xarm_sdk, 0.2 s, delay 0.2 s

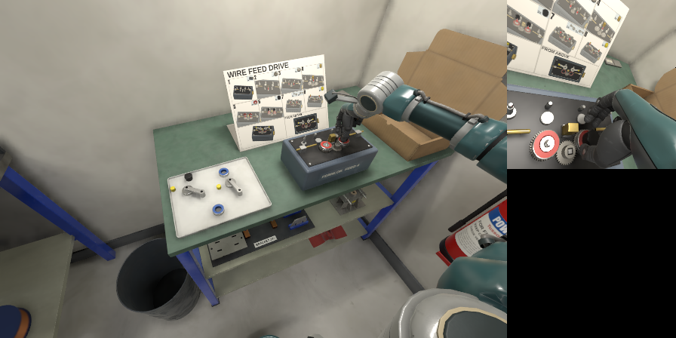R 547 -501 1003, -1 0 -100, 87 -49 -1, 31, tips 11 22 125, 24 68 125, 6 68 125, -10 41 65, -21 40 59. Camera 129 -33 1442, 63 -24 -74, -36 -93 0
arm.set_servo_cartesian([546.5, -500.7, 1002.7, -179.6, 0.2, 60.4])
arm.set_gripper_position(275)
arm.move_thumb(11.3, 21.6, 124.8)
arm.move_index(23.7, 67.6, 125.2)
arm.move_middle(6.0, 67.7, 125.4)
arm.move_ring(-9.7, 40.6, 65.3)
arm.move_little(-21.3, 39.6, 59.0)

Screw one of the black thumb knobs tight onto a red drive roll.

arm.set_servo_cartesian([523.6, -507.9, 1002.5, -179.4, 0.2, 60.5])
arm.set_gripper_position(158)
arm.move_thumb(13.6, 25.7, 124.6)
arm.move_index(23.9, 66.9, 125.3)
arm.move_middle(6.6, 66.4, 124.3)
arm.move_ring(-9.7, 40.6, 65.4)
arm.move_little(-21.1, 39.6, 59.1)
